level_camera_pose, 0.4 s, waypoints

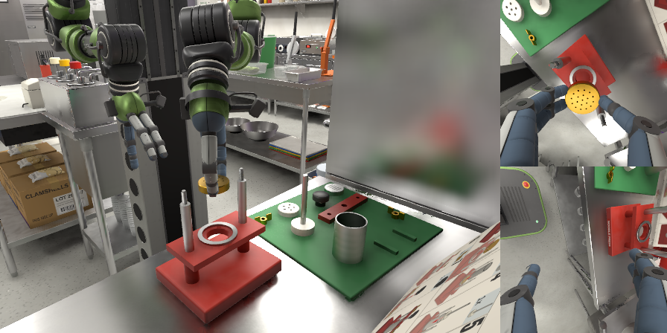R -233 270 698, 28 90 -32, 59 -43 -69, 126, tips 0 -75 146, 12 74 147, -12 74 147. L -62 235 510, 0 100 1, 4 1 -100, 43, tips 0 30 145, 12 -30 147, -12 -31 146. Camera 1307, -1 39 92, 100 1 0
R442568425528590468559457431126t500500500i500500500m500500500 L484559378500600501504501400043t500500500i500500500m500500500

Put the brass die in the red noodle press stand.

L484574378500600500504500400028t500484495i500514497m500513497
